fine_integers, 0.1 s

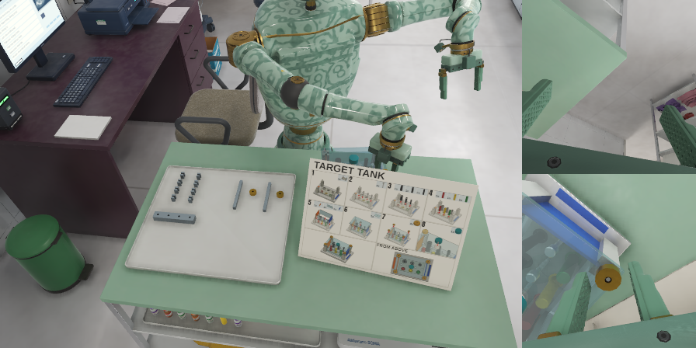R 566 60 112, 0 0 -100, 83 56 0, 40. L 428 378 231, 38 0 -92, 0 100 0, 110. Base. Camera 1312 -477 1056, -67 13 -73, 28 96 -8
56609,6014,11164,14721,27753,15,3964,42769,37819,23150,-28,27474,-49,11000,0,0,0

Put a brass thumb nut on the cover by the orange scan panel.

56487,5725,12607,14423,27776,-26,3964,42761,37802,23164,-28,27473,-49,11000,-7,2,2
